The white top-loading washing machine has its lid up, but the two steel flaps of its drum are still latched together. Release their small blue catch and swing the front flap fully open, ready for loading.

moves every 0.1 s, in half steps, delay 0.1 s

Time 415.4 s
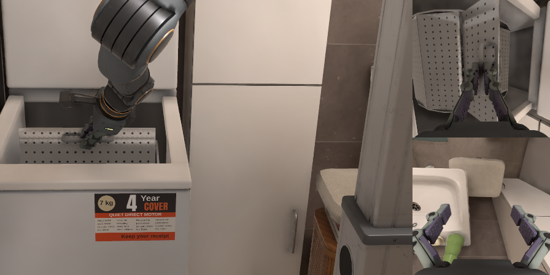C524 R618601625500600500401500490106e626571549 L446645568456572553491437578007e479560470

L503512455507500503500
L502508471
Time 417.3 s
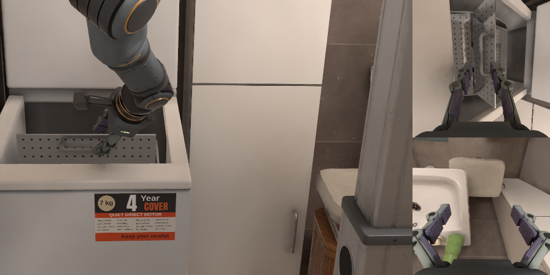C524 R618601625500600500401500490106e626571549 L456636553455568557493433574042e474547459

L558452473506500499540
L545464479504500499540
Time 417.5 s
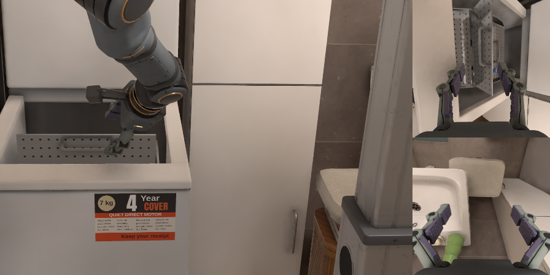C524 R618601625500600500401500490106e626571549 L461633551455568558493432573062e474543456

L526480488502500502529
hold
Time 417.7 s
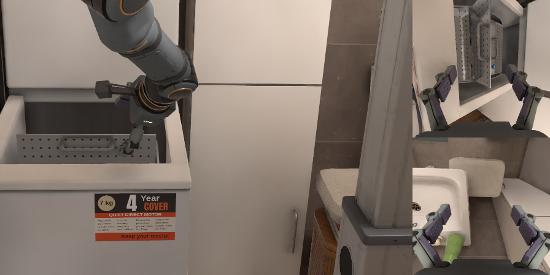C524 R618601625500600500401500490106e626571549 L465629549455567559492431572090e474540454

hold
hold
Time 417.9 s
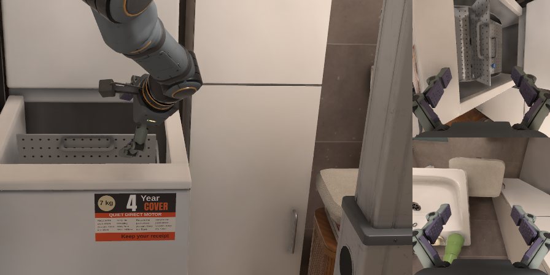C524 R618601625500600500401500490106e626571549 L467628548454566559493431572105e475541453

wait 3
L502496498
hold
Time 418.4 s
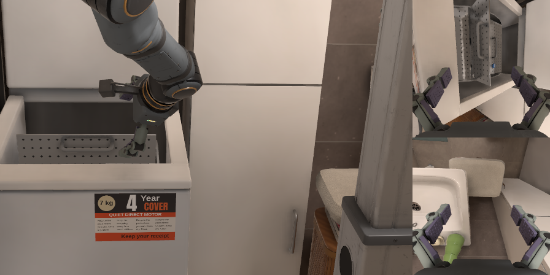C524 R618601625500600500401500490106e626571549 L467628548454566559493431572105e475541453

hold
hold
